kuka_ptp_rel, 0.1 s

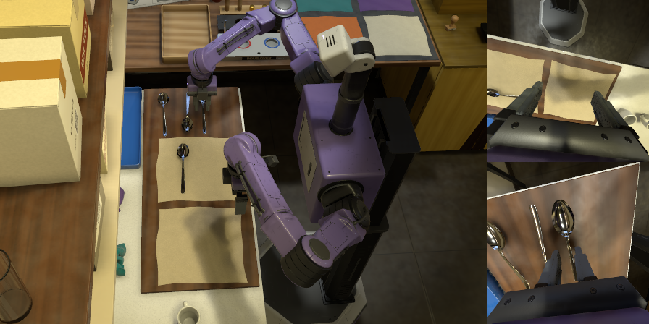R joints 133 80 46 123 -53 -103 -17, 411 -339 39, 0 1 -100, -100 2 0, 28. L joints 136 46 73 127 93 104 -137, 339 116 177, 0 0 -100, 0 100 0, 94. Torso joints 743. Base. Camera 494 979 1540, -11 -58 -81, -99 10 6

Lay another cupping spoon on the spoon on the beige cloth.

R: PTP_REL {A1 -0.54, A2 0.13, A3 -0.43, A4 0.00, A5 -1.08, A6 0.99, A7 -0.52}
